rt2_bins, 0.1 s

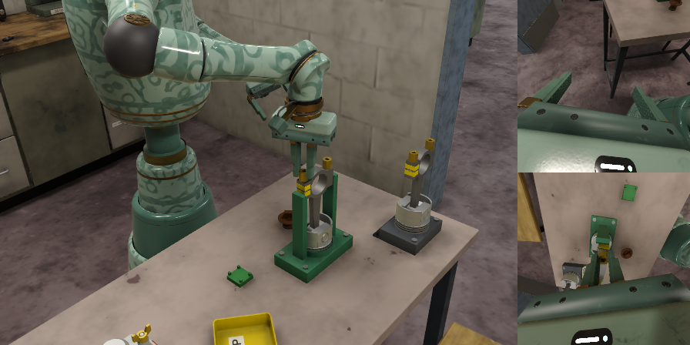R 352 -475 1031, 0 0 -100, -91 42 0, 16. L 346 169 875, 47 -67 -57, -87 -44 -20, 110. Base. Camera 255 -1341 1555, 1 86 -52, 100 -3 -4

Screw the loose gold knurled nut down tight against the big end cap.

0 128 128 128 128 128 85 254 128 128 128 128 128 128 0 128 128 128
